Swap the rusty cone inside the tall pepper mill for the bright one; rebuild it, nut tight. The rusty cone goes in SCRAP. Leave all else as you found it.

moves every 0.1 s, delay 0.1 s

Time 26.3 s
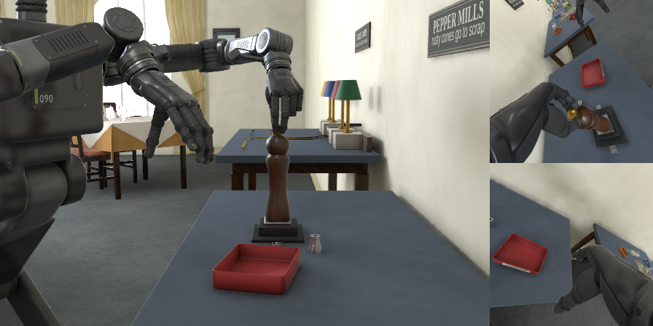C508 R472528474500600500589500454096t515488623i521606624m504606625r487607622l472604602e398501430 L519524564501600500478500597018t516472624i524440625m507439625r490460561l479461555e476478654

L500499499500453500500r500499497l500499498
L500499500500453500500t501484495l500499498
L500498500500451500500i499507498e513498485
L499498500500448500500t501484496r500499499l500499499
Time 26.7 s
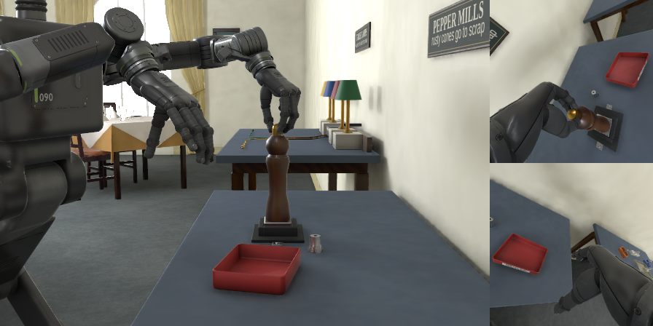C508 R472528474500600500589500454096t515488623i521606624m504606625r487607622l472604602e397501430 L519524564500600501424499566017t516472624i523440625m506439625r490460558l479460552e476476655

L499499500500444500500
L499499500500440500500e527486454
L499499500500439500500r499499499l500499499e526483447
L498499500500438500500e523483443
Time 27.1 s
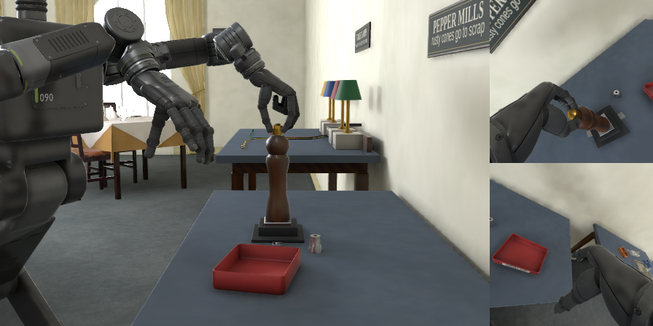C508 R473528474500600500589500454096t515488623i521606624m504606625r487607622l472604602e398501430 L519524564499600500400499497017t516471624i524440625m506439625r490459557l478459551e484473642

L498499500501438500500e516473444
L498499500501438500500e508463444
L498499500501438500500e502462446
L498499500500449500500t501491498i499504499m500505498r500499500e499473459
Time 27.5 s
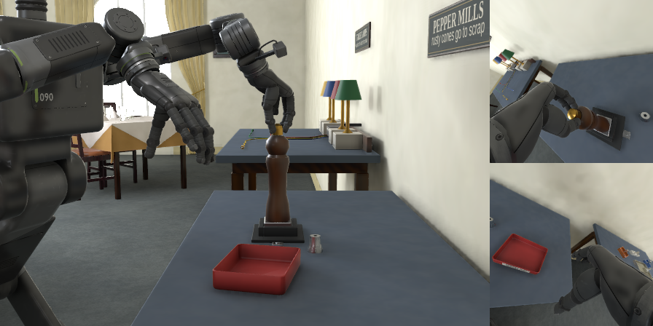C508 R473528474500600500589500454096t515488623i521606624m504606625r487607622l472604602e397501430 L519524564500600500435500424017t516471624i524440625m506439625r490458556l478458551e490463621

L498498500500471500500t500499500i500501500m500501500r500499500
L499499500500501500500t500501500i500499500m500499500r500501500
L499499501500532500500t500501500i500499500m500499500r500501500
L499499501499552500500t500502500i500498500m500498500e492496533
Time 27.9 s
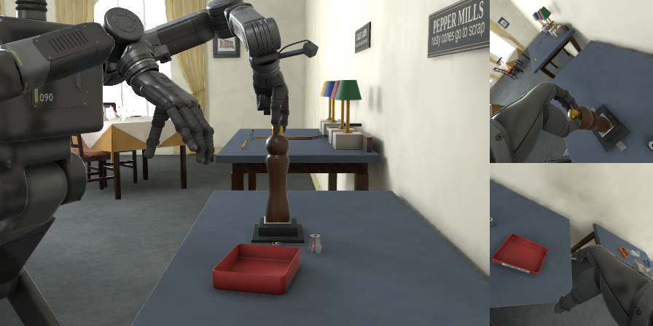C508 R473528474500600500589500454096t515488623i521606624m504606625r487607622l472604602e397501430 L519524564500600500472500404020t516472624i524438626m506437626r490458556l478458550e490456611

L499499500499560500500t500503500i500498500m500498500
L499499500500561500500t500504500i500496500m500496500
L499499500500562500500t499502500i500495500m500496500r500500503l500500502e483510554
L499499500500562500500t499500500r500501504l500501503
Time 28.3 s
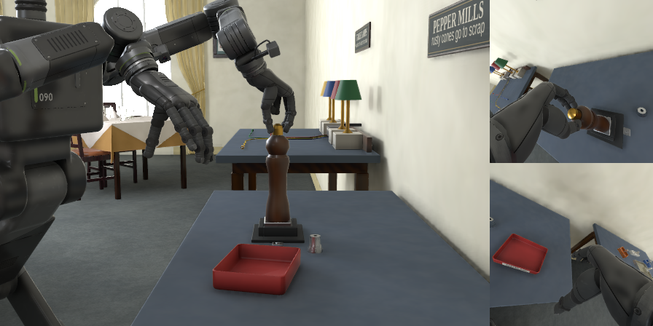C508 R472528474500600500589500454096t515488623i521606624m504606625r487607622l472604602e397501430 L519524564499600500414499448026t516476624i524435626m506435626r490458556l478458550e486456627

L499499500500561499500l501502506
L499498500499558499500r500501505l500501503e477524548
L499498500499553499500l501502503
L500498500499549500500r500500504l501502503
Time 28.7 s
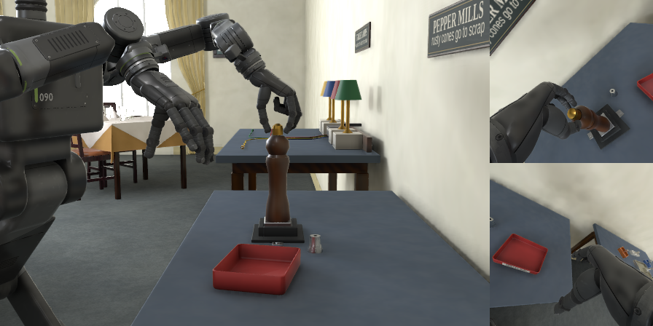C508 R472528474500600500589500454096t515488623i521606624m504606625r487607622l472604602e397501430 L519524564500600501404499528029t515476624i524431626m506432626r490460561l478460556e478463647

L500499500500546500500r500500502l501501503
L500499500499544500500r500500502
L499498499499543500500e501515503
L500498499500543500500r500500501l500500501e507518497
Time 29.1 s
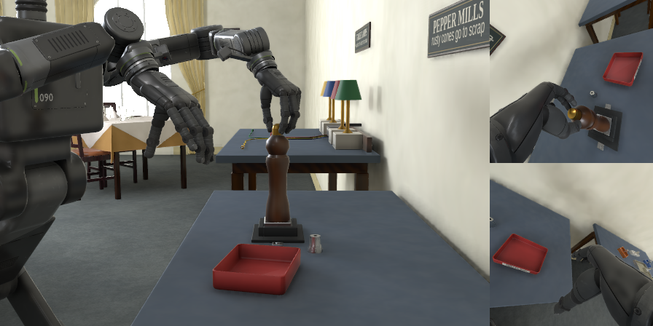C508 R472528474500600500589500454096t515488623i521606624m504606625r487607622l472604602e397501430 L519524564500600501440499580029t515476624i524431626m506432626r490460565l479461559e474469655

L499499500500545499500e513521490
L499500500500548500500t500496500i500505500m501505500e517520484
L498500500500552500500t500495500i500506500
L498499499499551500500t500495500i500506500m500506500
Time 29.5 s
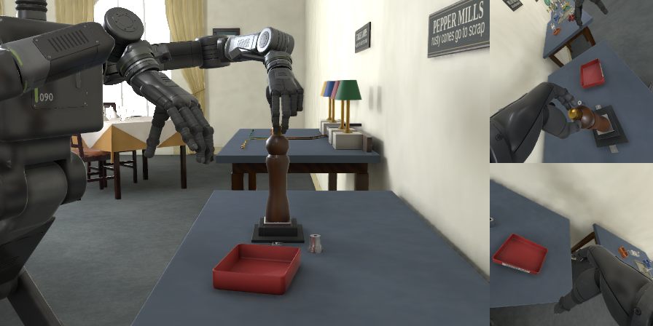C508 R473528474500600500589500454096t515488623i521606624m504606625r487607622l472604602e398501430 L519524564500600501495499600027t515475624i524433626m506433626r490460566l479461560e478477652

L498497498499534500500t500495500i500506500m500506500
L498498499500509500500t500499499i500502499m500501499
L498498500501478499500t500492497i499504498m500502498r500500499l500500499
L499498501500456499500t500485495i498506497m499505497r500500497l501500497
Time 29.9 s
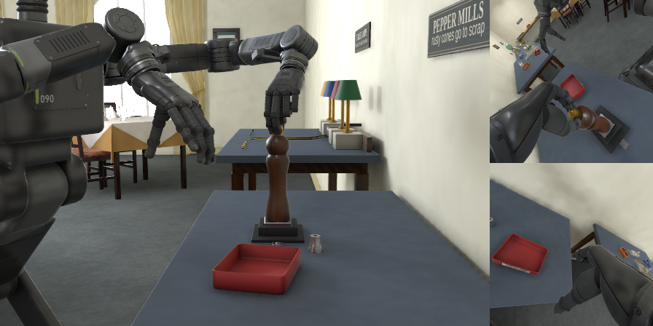C508 R473528474500600500589500454096t515488623i521606624m504606625r487607622l472604602e398502430 L519524564499600500540500592020t516473625i524438626m507439626r490460566l479461560e484479644

L499498500499448499500t502482495i498508498m499508497e478496528
L499497499499450500500r500500497l501499497
L499497499500452500500r500500497l501499497
L499498499500454500500i499509497r500500497
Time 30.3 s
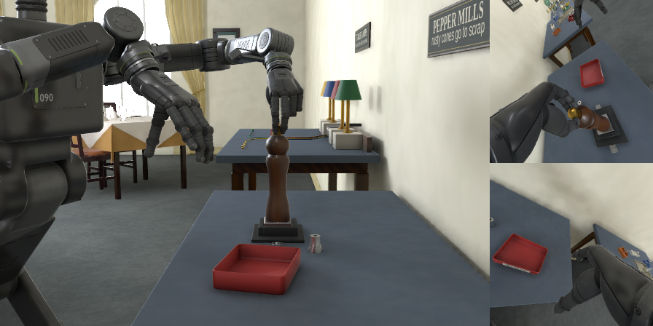C508 R472527474500600500589500454096t515488623i521606624m504606625r487607622l472604602e397501430 L519524564500600500479500598017t515470624i524438626m506438625r490460563l479461556e476478654

L499498499500454500500r500500497l500500498
L499498499500453500500
L499498499500450500500r500499497l500500498
L499498499500447499500
